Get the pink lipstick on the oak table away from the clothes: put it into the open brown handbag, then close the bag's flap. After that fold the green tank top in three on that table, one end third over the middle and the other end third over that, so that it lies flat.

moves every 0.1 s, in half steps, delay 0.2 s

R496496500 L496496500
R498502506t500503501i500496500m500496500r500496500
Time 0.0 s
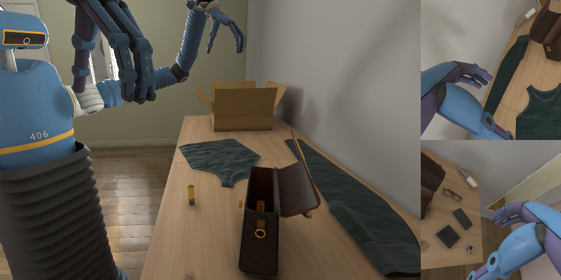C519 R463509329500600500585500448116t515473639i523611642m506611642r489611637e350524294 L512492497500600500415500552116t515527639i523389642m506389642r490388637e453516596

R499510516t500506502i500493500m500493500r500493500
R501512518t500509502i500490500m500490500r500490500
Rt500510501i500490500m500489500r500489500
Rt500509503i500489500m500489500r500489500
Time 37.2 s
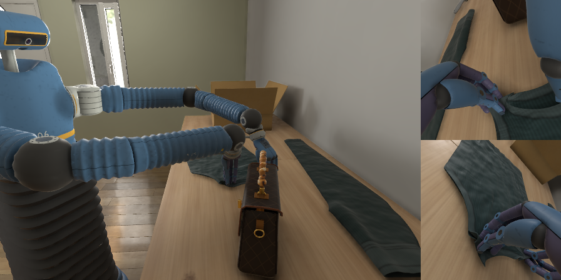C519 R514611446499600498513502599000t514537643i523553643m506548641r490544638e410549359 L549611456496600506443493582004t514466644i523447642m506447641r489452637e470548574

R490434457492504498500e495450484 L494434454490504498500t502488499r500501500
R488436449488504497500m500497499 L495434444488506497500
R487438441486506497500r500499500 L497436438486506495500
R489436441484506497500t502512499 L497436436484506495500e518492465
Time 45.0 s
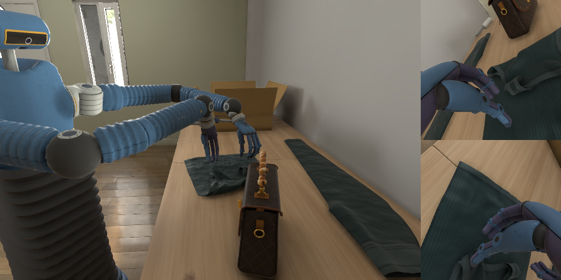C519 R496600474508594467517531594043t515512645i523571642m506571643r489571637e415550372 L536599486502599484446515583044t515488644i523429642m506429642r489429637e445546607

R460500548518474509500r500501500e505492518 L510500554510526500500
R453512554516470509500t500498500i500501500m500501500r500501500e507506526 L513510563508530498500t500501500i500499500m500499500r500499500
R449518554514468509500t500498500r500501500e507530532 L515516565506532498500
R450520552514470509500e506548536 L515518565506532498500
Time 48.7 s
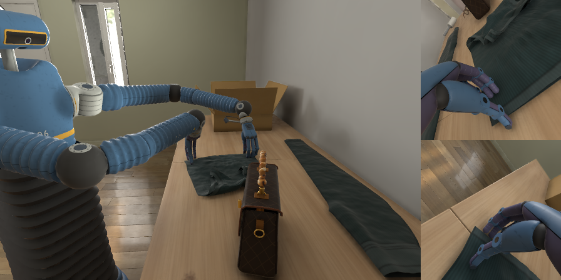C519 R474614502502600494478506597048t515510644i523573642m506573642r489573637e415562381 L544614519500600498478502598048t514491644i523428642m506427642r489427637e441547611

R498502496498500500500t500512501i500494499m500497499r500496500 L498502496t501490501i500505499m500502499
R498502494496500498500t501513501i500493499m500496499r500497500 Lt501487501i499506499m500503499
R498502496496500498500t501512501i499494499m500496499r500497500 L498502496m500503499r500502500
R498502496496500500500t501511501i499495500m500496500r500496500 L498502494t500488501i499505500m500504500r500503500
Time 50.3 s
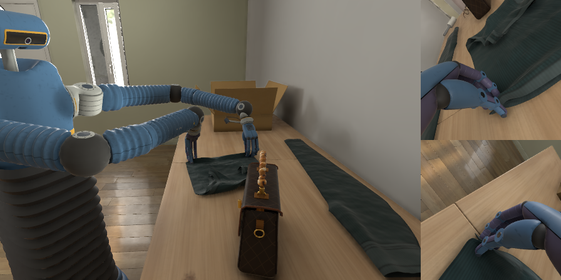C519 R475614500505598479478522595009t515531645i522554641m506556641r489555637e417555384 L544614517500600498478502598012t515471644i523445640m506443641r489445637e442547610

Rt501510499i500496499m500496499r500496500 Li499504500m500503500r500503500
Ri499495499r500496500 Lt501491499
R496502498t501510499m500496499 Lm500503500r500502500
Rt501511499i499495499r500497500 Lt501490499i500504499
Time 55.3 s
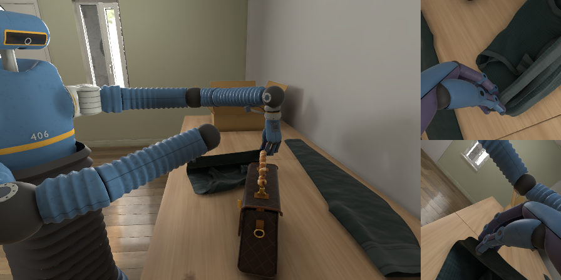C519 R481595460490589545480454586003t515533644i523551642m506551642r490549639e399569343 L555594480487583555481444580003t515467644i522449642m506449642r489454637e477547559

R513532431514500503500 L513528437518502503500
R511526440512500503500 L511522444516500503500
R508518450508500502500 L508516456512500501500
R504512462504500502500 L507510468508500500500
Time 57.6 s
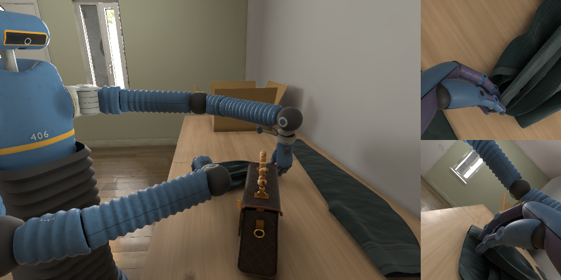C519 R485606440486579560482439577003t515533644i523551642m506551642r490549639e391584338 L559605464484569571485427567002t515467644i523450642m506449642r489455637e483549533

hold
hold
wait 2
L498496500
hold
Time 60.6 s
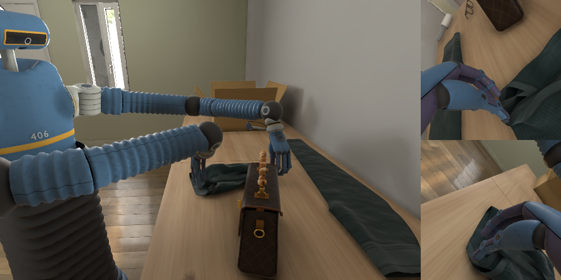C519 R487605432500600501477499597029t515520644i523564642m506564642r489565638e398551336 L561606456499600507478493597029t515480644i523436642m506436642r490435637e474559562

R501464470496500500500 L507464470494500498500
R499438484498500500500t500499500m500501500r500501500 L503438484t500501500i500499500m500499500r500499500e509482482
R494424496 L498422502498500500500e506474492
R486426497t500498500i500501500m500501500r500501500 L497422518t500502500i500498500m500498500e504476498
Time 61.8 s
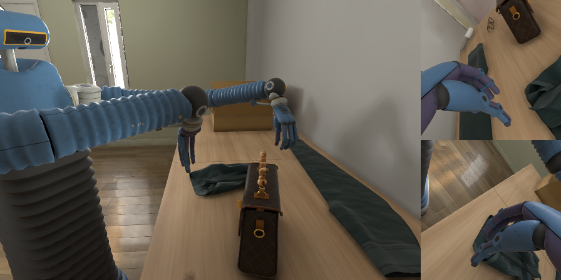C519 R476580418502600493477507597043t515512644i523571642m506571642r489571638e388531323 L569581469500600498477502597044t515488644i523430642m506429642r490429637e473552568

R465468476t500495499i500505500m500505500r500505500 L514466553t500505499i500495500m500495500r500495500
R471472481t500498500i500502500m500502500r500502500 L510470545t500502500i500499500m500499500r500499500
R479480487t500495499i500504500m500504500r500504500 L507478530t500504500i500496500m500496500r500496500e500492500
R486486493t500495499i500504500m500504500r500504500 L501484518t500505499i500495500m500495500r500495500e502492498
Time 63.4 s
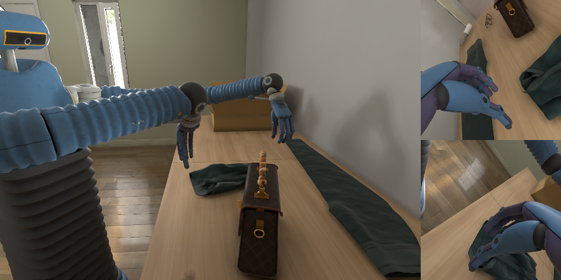C519 R480581427500600498477502597054t515507644i523576642m506577642r489576638e393534329 L566581475500600503477497597051t515491644i523425642m506425642r489425637e470550573

R547548568508500500500t500502500i500498500m500499500e549544576 L466544460506500502500t500499500i500500501m500500501
R533550558t500501500m500499500e537542564 L476548465t500496501i500502500m500501500r500502500
R514548543t500501500i500499500m500499500e524536545 L485548471502500500500t500499500m500501500
R501544530e515534529 L495544480t500497500
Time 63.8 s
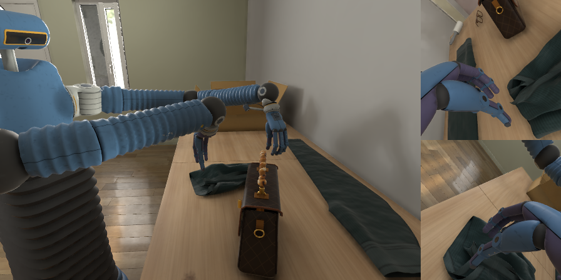C519 R490590440499600502477497597047t515510644i523573642m506573642r489573638e401540341 L560590468498600507477493597044t515487644i523428643m506428642r490430637e471552572

R495528518e509524518 L499528488t500494500i500504499m500502499
R494520508e505518512 L498518494t500489501i499506499m500504499
R496506502 L498502498t500502500i500501500m500502500
Li500498501
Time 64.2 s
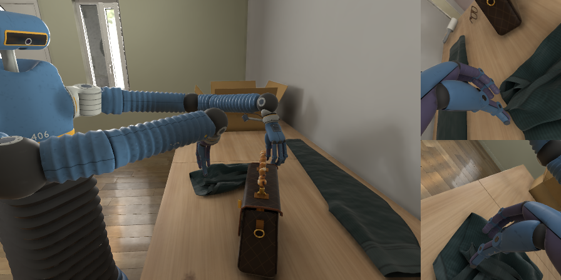C519 R491599446499600502477497597046t515511644i523572642m506572642r489573638e404546346 L559600464498600507477493597034t515480645i523433641m506430641r490430637e471556570

R496496500502500500500 Lt500508499m500499501
L498496500
Rt500501500r500499500 Lt500501500i500501500r500501500
R498500498i500499500m500499500 L496500500i500501500m500501500
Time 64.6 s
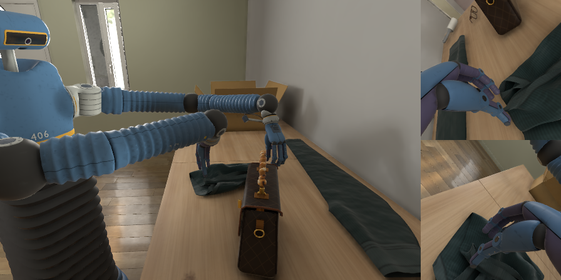C519 R491599446499600503477497597046t515511644i523572642m506572642r489573638e404546346 L559600464499600507477493597040t515486644i523431642m506431642r490430637e471556570

R498506498t500502500i500498500m500498500r500498500 L496506502t500498500i500502500m500502500r500501500
R498514498t500502501m500499500r500497500 L494516502t500497500m500501499r500502500
R498520496t500507501i500496499m500498499r500496500 L492526502t500492501i500504499m500502499r500503500
R500526496t500502500i500497500m500497500 L492532502t500498500i500502500m500502500r500502500
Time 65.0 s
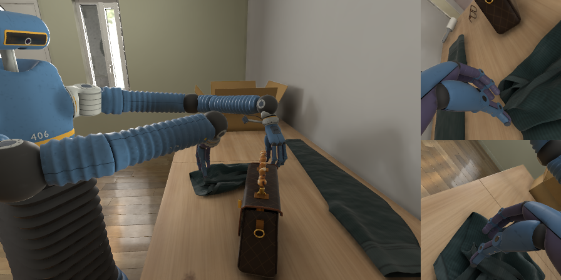C519 R491601446499600503477497597043t515513644i523571642m506571642r489572638e404547346 L559601465499600507477493597038t515485644i523433642m506432642r490431637e471557570

R500530496t500501500i500499500m500499500 L492534504t500497500m500501500
R498528498t500505500i499497500m500498500e503518512 L494528502t500502499m500501500
R496520500t500499500i500501500m500501500 L496522500
R496510500i500499500m500499500 L496512498t500502500
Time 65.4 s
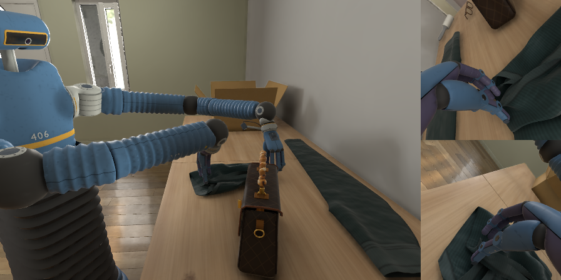C519 R492608445499600503477497597036t515517645i523568642m506569642r489568638e404551346 L558610466498600507477493597032t515481644i523435642m506434642r490434637e470560572

R496510500i500501500 L496510498
hold
hold
hold
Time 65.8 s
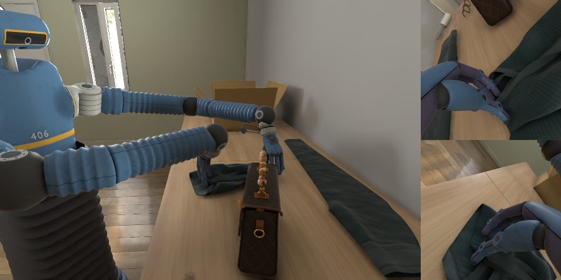C519 R491611445499600503477497597037t515515645i523567642m506568642r489568638e404552347 L557612465499600507477493597034t515483644i523435642m506434642r490434637e470561572

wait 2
R498496496t500502499i500497500m500497500r500497500 L498494498t500497500i500502500m500503501r500503500
R498496494t500502500i500499500m500499500r500495500 L498494496t500496500m500501500r500506500
R498496492t500507500i500497499m500498499r500495500 L498494494t500491501i500505499m500501500
R498496494t500501500i500499500m500498500r500498500 L498494494t501486501i499507498m500503499r500505500
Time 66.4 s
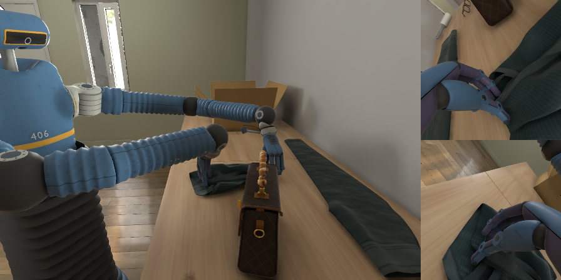C519 R492611445499600503477497597035t515516644i523566642m506566642r489567638e404553347 L558612465498600507477493597032t515482644i523436642m506436642r490435637e470561572

R500496494t500504500i500496501m500496501r500497500 L498494494i499507498r500503500
R498496494t500505500i500496501m500496501r500496500 L498496494t501491500m500504499r500503500
R498496494i500496500m500495500r500495500 L498496494t500493499i500504499m500504499r500503500
R498496492t500505500i500494500m500494500r500495500 L498496494i500504499r500503500
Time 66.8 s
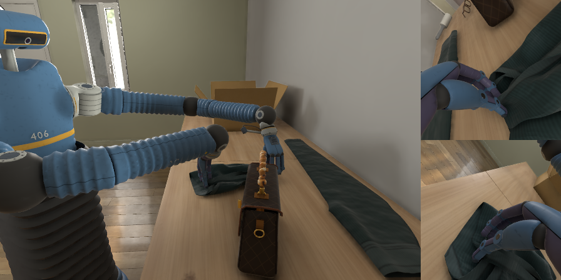C519 R492611444499600503477497597026t515522645i523562642m506563642r489561638e404553346 L558612464498600507477493597014t515470645i522443640m506439641r490442637e470561570

R498496492t500504500m500495500r500496500 L500496494t500494499i500505500m500503500r500503500
R498496494t500504500i500495500m500495500r500495500 L500496494t501494499i500506499m500504500r500504500
R498496494t500504500i500494500m500495500r500496500 L498496494t501493499m500504500r500504500
R500496494t500504500m500495500 L498496494t501492500i499507499m500505500r500504500
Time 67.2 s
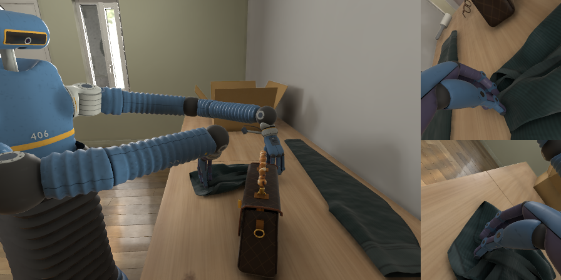C519 R492611442499600503477497597014t515527645i523556642m506556642r489555638e403553345 L558612463498600507477493597007t515466644i523446641m506443641r490446637e471561569

Rt499500500i500499500m500499500r500498500 Lt501492500i499507499m500505500r500504500
Rt500505500i500498499m500498499r500495500 Lt501492499i499507498
Rt500510499i499495497m500497498r500495500 Lt501492499r500502500
Rt501512499i499494497 Lt501491499i499506498m500504499r500502500
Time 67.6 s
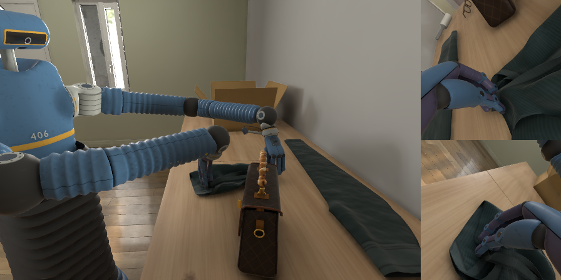C519 R492611441499600503477497597008t515530645i523553642m506553642r489552638e403553345 L558612462498600507477493597003t515465645i523448642m506446642r490450637e471561569

R496496498t501510499i499495498m500497499r500497499 Lt501490499i499507498r500502500
Rt501508499i500495499m500496499r500497499
L496494498m500504498r500501500
R498496500t500508499m500495499r500497500 Lt501489499i499507498r500501500
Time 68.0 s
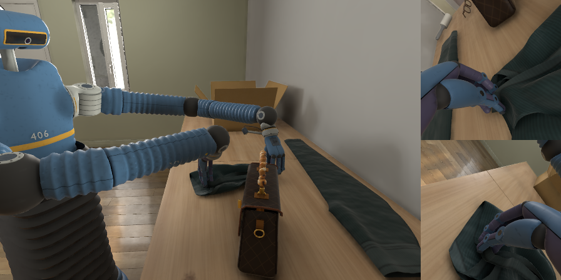C519 R492611441499600503477497597000t515537644i522548640m506551641r489547638e403553345 L558612462499600507477493597003t515465644i523449642m506447642r490453637e471561569

Rt500509499i499495499
Rm500495499r500498500 L498496500
Rt500510499 Lm500504499
Ri499495498r500498500
Rm500495498
Lm499505498r500501500
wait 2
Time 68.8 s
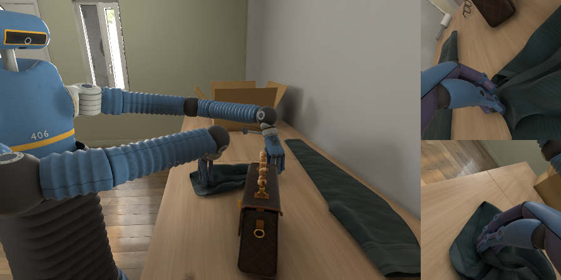C519 R492611441499600503477497597000t515536644i523546641m506549642r489543638e403553345 L558612462498600507477493597002t515466644i523450642m506448642r490455637e471561569

R498496498
hold
hold
R498496500
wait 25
R496492498502500500500 L498492498504500500500
R496488496506500502500 L498486496508500502500
R494482490514500503500e496518496 L498478490514500503500
R493478486522500505500e490528490 L499472486520500505500
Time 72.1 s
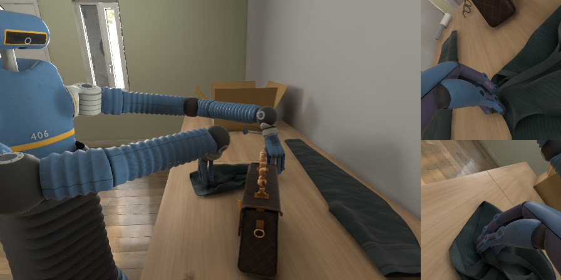C519 R493610441499600504477496597000t515536644i523546641m506549642r489543638e403553345 L558612462498600508477492597002t515466644i523450642m506448642r490455637e471561568

R491476478528500507500 L501470480528500507500
R489478473532500507500 L503470476532500507500
R487488469534502508500 L503482472534500508500e534474413
R485496467534500508500 L503490470534500508500
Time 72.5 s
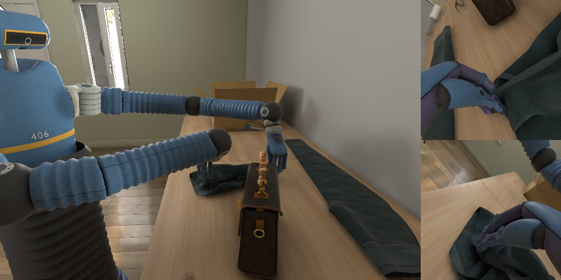C519 R491606438495598521478479595000t515536644i523546641m506549642r489543638e399561340 L559607459494597524478475594002t515466644i523450642m506448642r490455637e477556556

R485502469530500507500 L501494472532500505500
R485502473524500507500 L501496478526500505500
R489500481518500505500e490530500 L501496486518500503500
R492500490512500503500 L500496490510500500500
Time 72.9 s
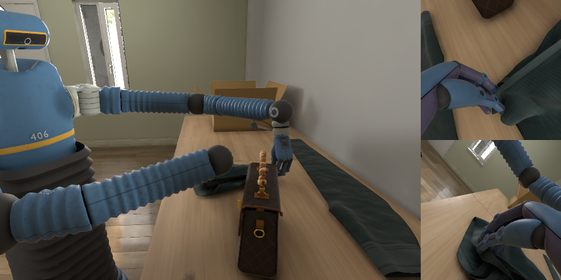C519 R489605434491591540479459589000t515536644i523546641m506549642r489543638e394571336 L559605455490589544480455587002t515466644i523450642m506448642r490455637e481552544

L498496494506500500500
hold
hold
hold
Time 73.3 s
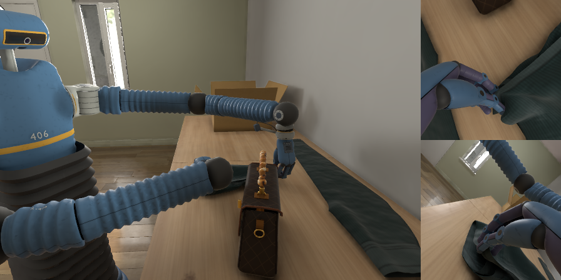C519 R487606432489587549481450584000t515536644i523546641m506549642r489543638e391575334 L560605453488584552480447582002t515466644i523450642m506448642r490455637e483551537

R496496500 L496496500
hold
hold
R498496498
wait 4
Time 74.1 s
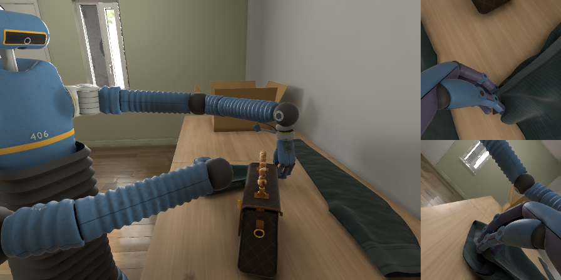C519 R487606432489587548481450585000t515536644i523546641m506549642r489543638e391575334 L560605454488585552480447582002t515466644i523450642m506448642r490455637e483551537

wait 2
R498496498498500500500 L498496498498500500500
Rt500507499i499498499m499497499r500502500 L498496496496500500500t501492499i499505498m500503499r500498500
R498496496496500498500t500501500i500501500m499499500r500506500 L498496496496500498500t500498500i499501500m500501500r500495500
R498496496496500498500t500494500i500507501m500505500r500509499 L498494496496500498500t500505500i500496500m500497500r500490500
R498494494494500498500t500497500i500503501m500502500r500506500 L498494494496500498500t500503500i500498500m501500500r500494500
R498494494t500493500i500505500m500505499r500507500 L498494494494500500500t500506501i500495500m501496500r500494500
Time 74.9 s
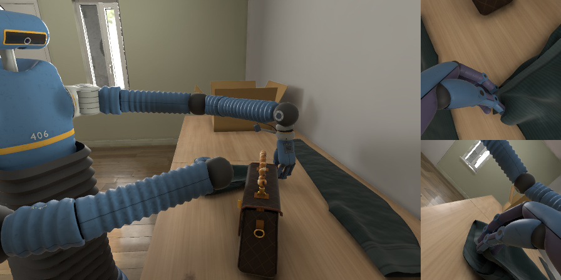C519 R488606431489588547480452585000t515536644i523547641m506549642r489545638e392574334 L560606453488586550480448583003t515467644i523450642m506448642r490453637e482551537

R498494494494500498500t500498500i500501500m500501500r500503500 L498496496494500500500t500502500i500498500m500499500r500499500
R498496496490500498500t500495500i500505500m500504500r500505500 L498496496490500498500t500505500i500496500m500496500r500496500
R498494496486500497500t500498500i500502500m500501500r500502500 L498496496486500495500t500502500i500498500m500499500r500498500
R496494496476500495500t500495500i500505500m500504500r500505500 L498494498476500493500t500505500i500495500m500495500r500495500
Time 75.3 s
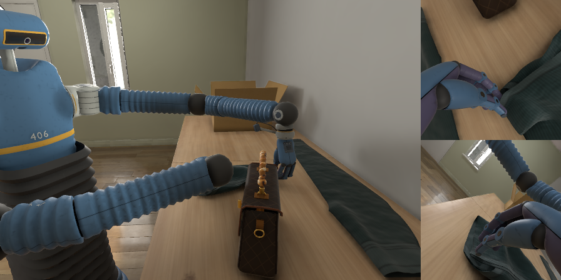C519 R488606430490589544480455587007t515531644i523553642m506554642r489554637e392572334 L560606452489587547480452585012t515472644i523445642m506445642r490445637e482552538

R496494496468500493500t500498500i500501500m500501500r500501500 L498496496468500493500t500501500i500499500m500499500r500499500
R498494494464500490500t500495500i500504500m500504500r500504500e520436507 L500498496464500492500t500504500i500496500m500496500r500496500
R498494490464500490500t500492500i500506500m500506500r500506500 L502498490464500490500t500506500i500495500m500495500r500494500
R499494478468500493500t500492500i500507500m500507500r500507500 L505496480468500493500
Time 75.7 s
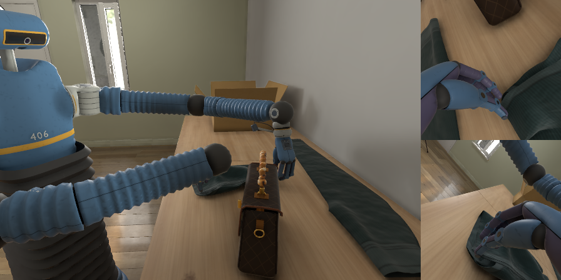C519 R488606428493596529479471593014t515528644i523557642m506557642r489558637e393564333 L560606450492594533478467592019t514475644i523441642m506441642r490441637e480555546

R499490472476500493500 L507490472474500493500r500497500
R499472472484500495500 L507472472484500495500
R499448478e506464502 L503448482e507488484
R496426490e506460504 L500426496498500500500e507474488
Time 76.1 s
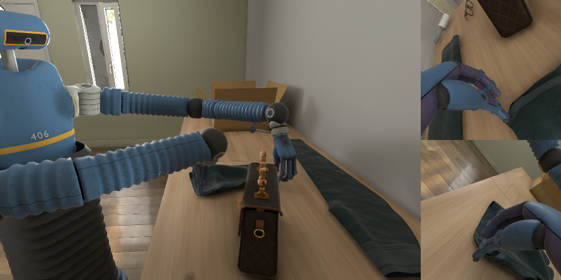C519 R489605423498600506478493597027t515521644i523563642m506563642r489564637e395552332 L562606445498599510478489597029t514480644i523436642m506436642r490435637e478560552

R490420498t500497500i500501500m500501500r500501500e504464504 L499420514t500502500i500499500m500498500r500499500e504472498
R478432493t500495500i500503500m500503500r500503500 L506432540t500504500i500497500m500497500r500497500
R467452482t500498500i500501500m500501500r500501500 L513450565t500501500i500499500m500499500r500499500
R461462474t500496500i500504500m500504500r500504500 L520460577t500504500i500496500m500497500r500496500
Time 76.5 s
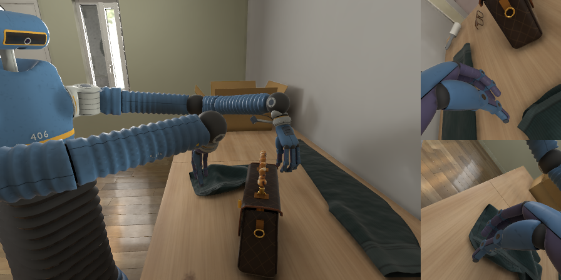C519 R488593420499600503478497597029t515520644i523564642m506564642r489565637e394543331 L563593444499600507477493597030t514481644i523436642m506436642r490435637e478555552

R459462472t500498500i500502500m500502500r500502500 L522460581t500501500i500498500m500498500r500498500
R457462472t500495500i500505500m500505500r500505500e475484471 L518460581t500505500i500495500m500495500r500495500
R457462472t500498500i500501500m500501500r500501500 L518460583t500501500i500499500m500499500r500499500
R457460472t500496499i500504500m500504500r500504500 L520460583t501504500i500496500m500496500r500496500e493486520
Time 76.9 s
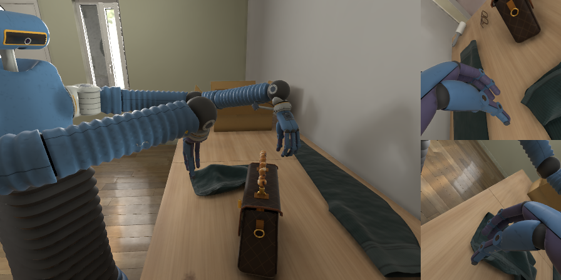C519 R481584416500600503478497597037t515515644i523568642m506568642r489569637e389540324 L568585459498600507477493597038t514485644i523432642m506432642r490431637e476552559

R459464472t500498500i500502500m500502500r500502500 L520462581t501502500i500499500m500499500r500499500e493486518
R463468474t500495499i500505500m500505500r500505500 L517464571t500505500i500495500m500495500r500495500e495484514
R467470478t500498500i500501500m500501500r500501500 L515468561t500502500i500499500m500499500r500499500
R475478485t500496500i500504500m500504500r500503500 L510476545t500504499i500496500m500496500r500496500
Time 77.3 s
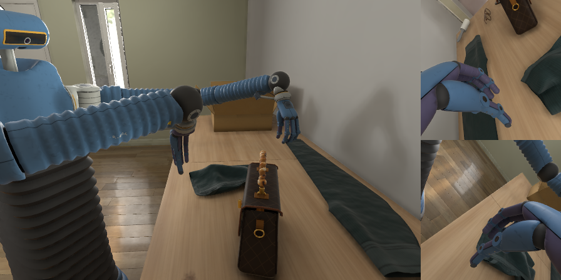C519 R472576409500600503478497597045t515511644i523572642m506572642r489573637e381535315 L573576478498600507477493597045t515489644i523429642m506429642r490428637e473547567

R484484489t500494499i500505500m500505500r500505500 L505482526t500506499i500494500m500494500r500495500
R490492496 L499490512
R496494498m500503500
L498496500
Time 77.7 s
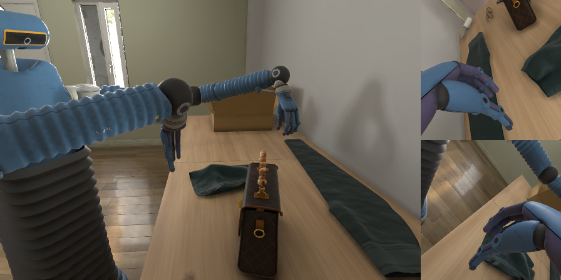C519 R468572407499600503478497597056t515506644i523577642m506577642r489578637e378534312 L575573487498600507477493597057t515494644i523423642m506423643r489422637e473546569

hold
Rt500499500i500501500
Rt519510501i501514501m500505502r500501500
Rt552538492i502542496m500527505r500512502
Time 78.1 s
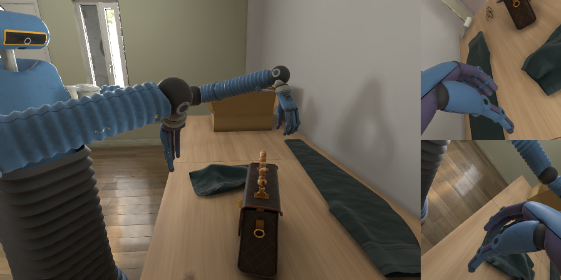C519 R468572407499600503478497597059t515505643i523579642m506579642r489579637e378534312 L576573487498600507477493597061t515497643i523421642m506421643r489421637e473546568

Rt565568473i503562484m499564496r498540501
Rt542586452i503562471m498573483r494569485
Rt502578448i502539475m498557476r494560479
Rt486546466m499531478r495535480
